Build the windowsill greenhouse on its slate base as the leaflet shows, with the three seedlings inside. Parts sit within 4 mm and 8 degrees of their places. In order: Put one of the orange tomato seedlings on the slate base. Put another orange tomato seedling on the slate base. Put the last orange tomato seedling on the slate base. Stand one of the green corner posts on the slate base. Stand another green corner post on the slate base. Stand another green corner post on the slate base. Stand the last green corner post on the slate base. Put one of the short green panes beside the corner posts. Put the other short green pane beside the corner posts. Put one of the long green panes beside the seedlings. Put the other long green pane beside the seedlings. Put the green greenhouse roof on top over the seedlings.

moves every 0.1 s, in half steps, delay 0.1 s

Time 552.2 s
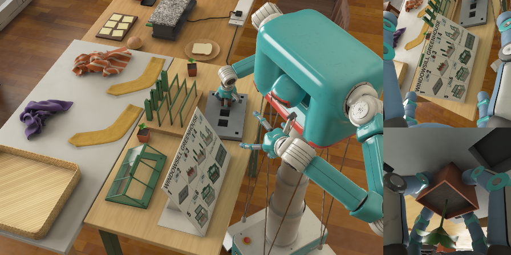C547 R531877646503595531401498515047t500470623i532500623m500531623r469500623e593804654 L546762484469551580589486543126t500573623i573500623m500427623r427500623e623761412

Rt500484500i514500500m500515500r485500500
Rr488500500
hold
hold
hold
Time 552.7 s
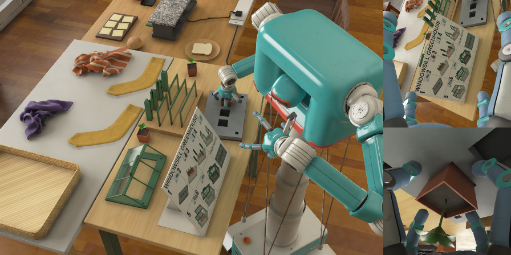C547 R531877646503595531401498515078t500454623i545500624m500545623r454500623e593804654 L546762484469551580589486543126t500573623i573500623m500427623r427500623e623761412

hold
hold
R500494500
R500472500
R500446500
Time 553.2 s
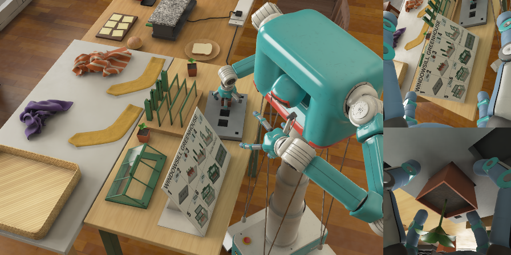C547 R530877646503595531401498515080t500453623i546500623m500546623r454500623e594804654 L546762484469551580589486543126t500573623i573500623m500427623r427500623e623761412

R498420499
R488406497500498500500
R459418494
R427436489500496500500
R406458485
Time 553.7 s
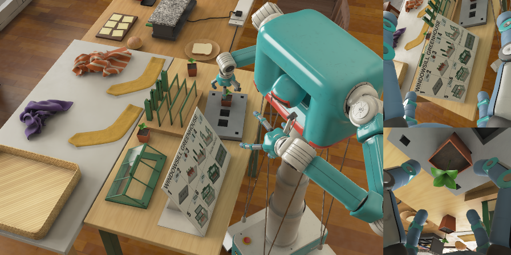C547 R526857646502595531401498514080t500453623i546500623m500546623r454500623e591803657 L547762484469551580589487543126t500573623i573500623m500427623r427500623e623761412

R399474485503496499500
R397480484503496499500
R397480484500496500500
R396480486500494500500
R397480489e393494491
